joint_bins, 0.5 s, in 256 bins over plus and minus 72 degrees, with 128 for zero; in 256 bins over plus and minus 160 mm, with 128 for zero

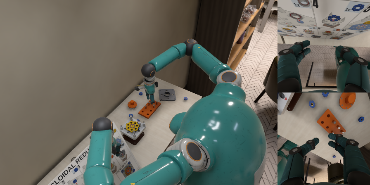R joints 92 55 -74 113 91 -93 120, 411 -146 148, -1 -12 -99, 74 -67 8, 24, tips 0 -21 145, 12 20 147, -12 20 146. L joints 130 102 -115 134 -74 79 -40, 313 322 218, -2 0 -100, 0 -100 0, 73, tips 0 46 146, 12 -44 147, -12 -45 147. Torso joints 472. Base. Camera -83 642 1082, 43 -59 -69, -82 -58 -2

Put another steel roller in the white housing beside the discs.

113 140 127 121 125 137 159 48 128 128 128 128 128 128 128 128 128 128 128 128 128 128 128 128 148 128 128 128 128 128 128 128 128 128 128 128 128 128
